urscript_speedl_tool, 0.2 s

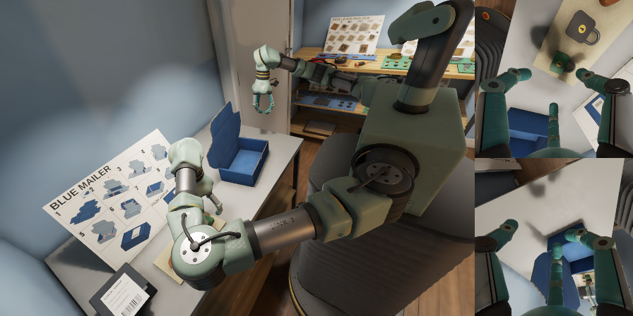R 43 508 926, -14 98 -13, 14 -11 -98, 55, tips 0 -70 147, 28 12 145, 1 5 142. L -185 583 445, 1 100 0, -88 1 -47, 79, tips 0 48 147, 41 -24 146, -41 -24 147. Base. Camera 677, -9 65 76, 99 13 0

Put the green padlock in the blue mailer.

speedl(in_tool([-0.002, 0.002, 0.000, 0.00, 0.00, 0.00]), a=5) # right
rq_move(157) # right
set_thumb([0.000, 0.000, 0.000]) # right
set_index([0.000, 0.000, 0.000]) # right
set_middle([0.000, 0.000, 0.000]) # right
speedl(in_tool([0.006, 0.012, 0.004, -0.01, 0.00, -0.02]), a=5) # left
rq_move(112) # left
set_thumb([0.000, 0.000, 0.000]) # left
set_index([0.000, 0.000, 0.000]) # left
set_middle([0.000, 0.000, 0.000]) # left
set_base([0.000, 0.000, 0.00])
